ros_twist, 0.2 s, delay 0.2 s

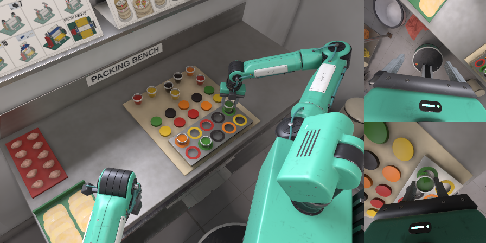R 329 -563 72, -1 1 -100, -96 -27 0, 47. L 483 134 261, 0 0 -100, 0 -100 0, 110. Base. Camera 261 348 1083, 19 -57 -80, -94 -35 3

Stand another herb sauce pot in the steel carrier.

right_twist: {linear: {x: -0.019, y: 0.001, z: -0.011}, angular: {x: 0.00, y: 0.00, z: 0.00}}
right_gripper: {position: 0.041}
left_twist: {linear: {x: 0.000, y: 0.000, z: 0.000}, angular: {x: 0.00, y: 0.00, z: 0.00}}
left_gripper: {position: 0.110}
cmd_vel: {linear: {x: 0.000, y: 0.000}, angular: {z: 0.00}}
